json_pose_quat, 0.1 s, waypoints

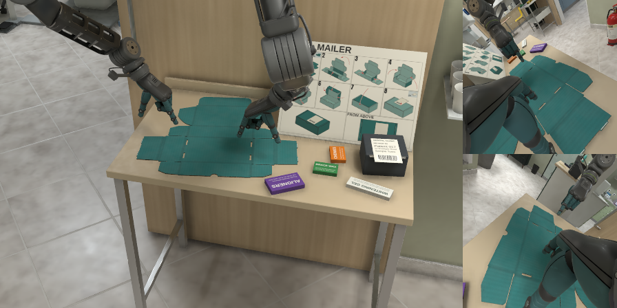R 162 -195 887, 2 -4 -100, -34 94 -4, 72, tips 15 -12 123, 15 106 124, 6 44 74, -10 40 66. L 55 109 889, -2 3 -100, -34 94 3, 72, tips 15 12 123, 15 -106 124, 6 -44 74, -10 -40 66. Base. Camera -928 -989 1807, 62 51 -59, 63 -78 -1
{"right": {"position": [0.162, -0.195, 0.887], "rotation": [0.005, -0.173, 0.985, -0.020], "gripper": 0.072, "thumb": [0.015, -0.012, 0.123], "index": [0.015, 0.106, 0.124], "middle": [0.006, 0.044, 0.074], "ring": [-0.010, 0.040, 0.066]}, "left": {"position": [0.055, 0.109, 0.889], "rotation": [0.006, 0.170, -0.985, -0.016], "gripper": 0.072, "thumb": [0.015, 0.012, 0.123], "index": [0.015, -0.106, 0.124], "middle": [0.006, -0.044, 0.074], "ring": [-0.010, -0.040, 0.066]}, "base": [0.000, 0.000, 0.000]}

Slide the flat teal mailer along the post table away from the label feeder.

{"right": {"rotation": [-0.001, -0.169, 0.985, -0.022], "index": [0.016, 0.106, 0.124]}, "left": {"position": [0.054, 0.109, 0.889], "rotation": [0.005, 0.174, -0.985, -0.017], "gripper": 0.071, "index": [0.016, -0.106, 0.124]}, "base": [0.005, -0.009, 0.048]}
